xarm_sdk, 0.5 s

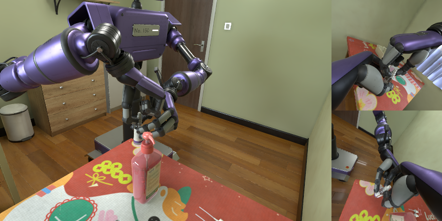R 593 -540 176, -2 -8 -100, 36 93 -8, 3, tips 24 60 196, 38 100 199, 11 78 121, -17 73 108, -38 71 98. L 589 -538 145, -26 -88 -39, -96 28 0, 29, tips 26 -54 217, 41 -108 218, 11 -111 219, -18 -75 98, -39 -73 89. Camera 1062 -1044 553, -51 75 -42, 81 59 6
right.set_servo_cartesian([593.5, -540.1, 176.4, -175.1, 0.4, 158.6])
right.set_gripper_position(14)
right.move_thumb(23.8, 59.9, 196.1)
right.move_index(37.6, 100.2, 198.6)
right.move_middle(11.3, 77.7, 121.2)
right.move_ring(-17.2, 72.5, 108.3)
right.move_little(-38.0, 71.0, 97.7)
left.set_servo_cartesian([589.4, -537.7, 144.7, -179.7, -67.0, -106.5])
left.set_gripper_position(149)
left.move_thumb(26.1, -53.6, 217.3)
left.move_index(41.4, -107.9, 218.1)
left.move_middle(11.5, -110.7, 219.4)
left.move_ring(-18.0, -75.1, 98.4)
left.move_little(-38.8, -73.0, 89.3)

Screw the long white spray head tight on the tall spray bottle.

right.set_servo_cartesian([593.3, -540.2, 176.3, -175.1, 0.4, 158.6])
right.set_gripper_position(42)
right.move_thumb(31.0, 55.4, 195.5)
right.move_index(30.3, 105.2, 198.3)
right.move_ring(-17.3, 72.5, 107.9)
right.move_little(-37.5, 71.0, 97.9)
left.set_servo_cartesian([590.2, -536.7, 144.4, -179.8, -67.0, -106.3])
left.set_gripper_position(74)
left.move_thumb(27.6, -80.8, 209.3)
left.move_index(39.3, -95.1, 214.7)
left.move_middle(10.7, -96.4, 214.1)
left.move_ring(-18.4, -75.6, 97.8)
left.move_little(-38.0, -72.4, 89.8)
